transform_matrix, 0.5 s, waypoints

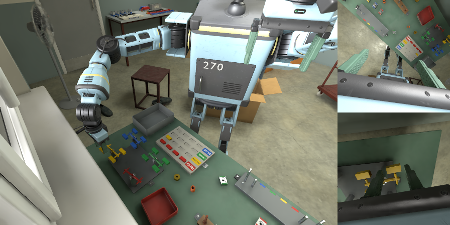R 503 -468 860, 0 0 -100, -41 -91 0, 47. L 474 98 1338, -1 0 -100, 0 -100 0, 110. Base. Camera 921 -23 1509, -74 -22 -64, -29 96 1
right matrix: 0.911 -0.412 -0.005 0.503 -0.412 -0.911 0.000 -0.468 -0.004 0.002 -1.000 0.860; gripper: 0.047
left matrix: 1.000 0.000 -0.006 0.474 0.000 -1.000 -0.002 0.098 -0.006 0.002 -1.000 1.338; gripper: 0.110
base: 0.000 0.000 0.000

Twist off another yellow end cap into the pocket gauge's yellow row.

right matrix: 0.911 -0.412 -0.004 0.503 -0.412 -0.911 0.000 -0.468 -0.004 0.002 -1.000 0.851
